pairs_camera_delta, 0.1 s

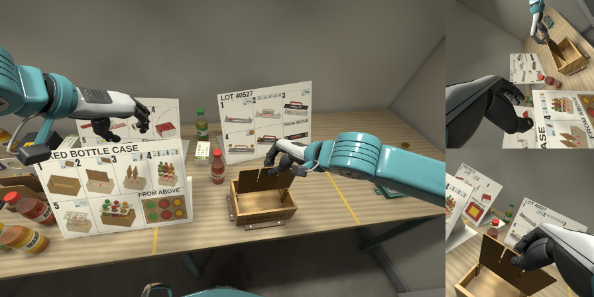R 136 58 518, -32 64 69, -17 -76 63, 0, tips 15 40 125, 24 54 125, 7 53 125. L -211 -37 410, -16 41 90, -79 49 -36, 40, tips 15 -19 124, 24 -75 125, 6 -74 125. Base. Head 0 48. Camera 649, 0 -67 -74

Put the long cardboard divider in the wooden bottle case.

R: position x=-1 y=+6 z=+6 rotation rx=+0.1 ry=-0.1 rz=+0.1 thumb thumb_x=+0 thumb_y=+11 thumb_z=-4 index index_x=-1 index_y=-4 index_z=-1 middle middle_x=-1 middle_y=-6 middle_z=-3 | L: position x=+0 y=+0 z=+0 grip=-1 thumb thumb_x=+0 thumb_y=+0 thumb_z=+0 index index_x=+0 index_y=+0 index_z=+0 | base forward=+0 left=+0 turn_left=+0.0 | head pan=-0.1 tilt=+0.0
